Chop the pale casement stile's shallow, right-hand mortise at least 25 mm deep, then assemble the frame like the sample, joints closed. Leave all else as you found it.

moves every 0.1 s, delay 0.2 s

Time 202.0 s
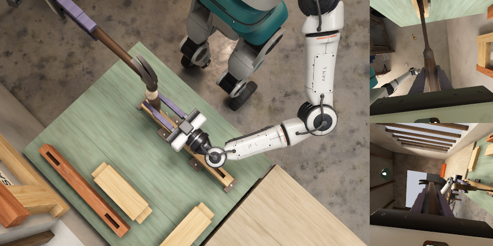C577 R447675341572500431500600500034e421681459 L474729317427502568432499427034e592710297

L500504501
L500503501
L500502501
hold
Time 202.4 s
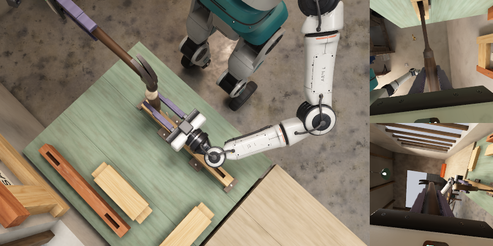C577 R447676341572500431500600500034e421681459 L474731317427502568432499427034e592710297

hold
L500499500
L499498500501500501500
L499498501502500502500
L498498502502500503500
L499498502502500502500
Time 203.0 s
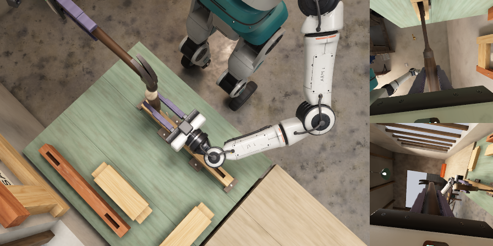C577 R447676341572500431500600500034e421681460 L474731317427502568432500427034e591711297

L499498501
hold
hold
L500493500
L500489500501500501500
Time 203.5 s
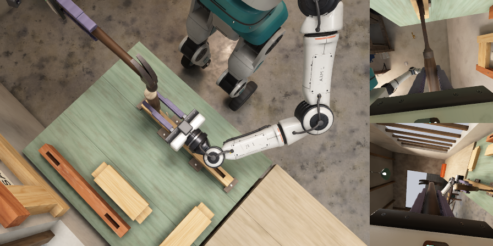C577 R447676341572500431500600500034e421681459 L474731318427500568432500427034e591712298

L501489499502500502500
L502492498503500503500
L502496499
hold
